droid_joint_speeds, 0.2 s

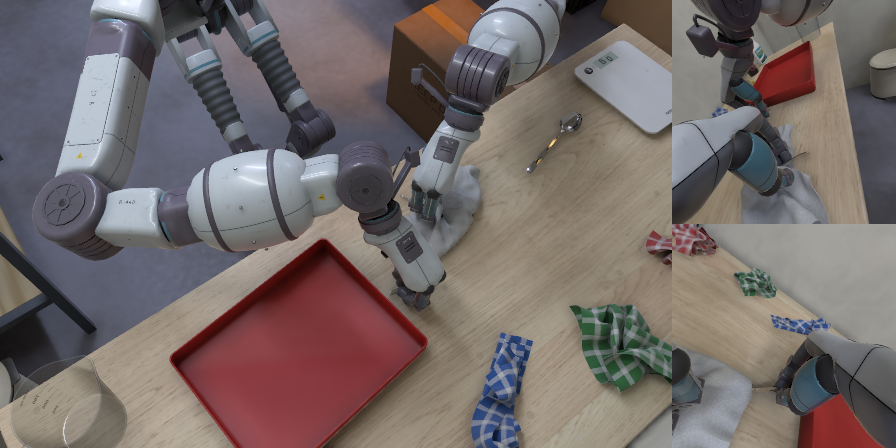R joints 112 43 -70 107 54 -84 57, 808 -131 875, -4 0 -100, 100 4 -4, 0, tips 20 46 153, 30 63 154, 7 60 150. L joints 108 41 -66 115 74 -70 13, 692 4 874, 0 0 -100, -54 84 0, 11, tips 21 -40 153, 30 -73 154, 6 -72 155. Torso joints 279. Base. Camera 1069 -467 1790, -41 29 -87, 58 82 0

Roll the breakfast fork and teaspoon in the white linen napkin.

[0.00, 0.00, 0.00, 0.00, 0.00, 0.00, 0.00, 1.00, 0.000, 0.000, 0.000, 0.000, 0.000, 0.000, 0.000, 0.000, 0.000, 0.00, 0.00, 0.00, 0.00, 0.00, 0.00, 0.00, 0.92, 0.000, -0.012, 0.000, 0.000, 0.000, 0.000, 0.000, -0.011, -0.001, 0.000, 0.000, 0.000, 0.00]
